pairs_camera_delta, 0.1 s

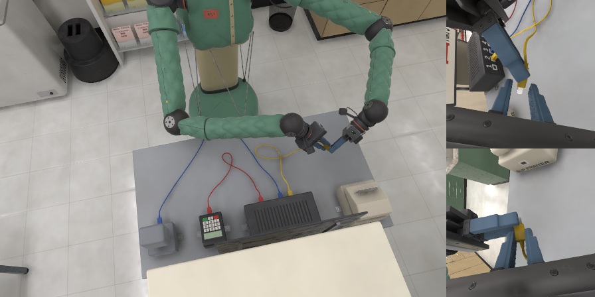R 408 -12 1215, 76 36 54, -61 68 41, 16. L 437 2 1215, -62 67 40, 37 -20 91, 28. Base. Camera 2096, -5 -42 -91

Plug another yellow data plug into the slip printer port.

R: position x=+0 y=+0 z=+0 grip=-16 | L: position x=+3 y=-3 z=-2 rotation rx=-0.1 ry=+0.1 rz=+0.0
